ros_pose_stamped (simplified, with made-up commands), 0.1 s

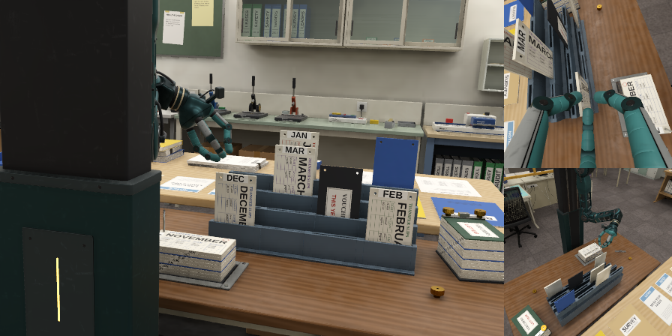R 394 -80 252, 4 -60 -80, -71 54 -44, 23, tips 0 -20 153, 17 10 152, -17 10 152. Base. Camera -815 -430 461, 96 21 -19, 23 -97 4
pose: {position: {x: 0.3944, y: -0.0802, z: 0.2515}, orientation: {x: 0.373, y: -0.872, z: 0.298, w: 0.106}}
gripper: {position: 0.0226}
thumb: {thumb_x: 0.0000, thumb_y: -0.0196, thumb_z: 0.1525}
index: {index_x: 0.0169, index_y: 0.0098, index_z: 0.1522}
middle: {middle_x: -0.0171, middle_y: 0.0099, middle_z: 0.1523}
base: {forward: 0.0000, left: 0.0000, turn_left: 0.000}

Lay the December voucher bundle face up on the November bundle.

pose: {position: {x: 0.4135, y: -0.1069, z: 0.2517}, orientation: {x: 0.299, y: -0.916, z: 0.262, w: 0.057}}
gripper: {position: 0.0229}
thumb: {thumb_x: 0.0000, thumb_y: -0.0197, thumb_z: 0.1525}
index: {index_x: 0.0178, index_y: 0.0104, index_z: 0.1529}
middle: {middle_x: -0.0173, middle_y: 0.0106, middle_z: 0.1531}
base: {forward: -0.0001, left: -0.0001, turn_left: 0.000}
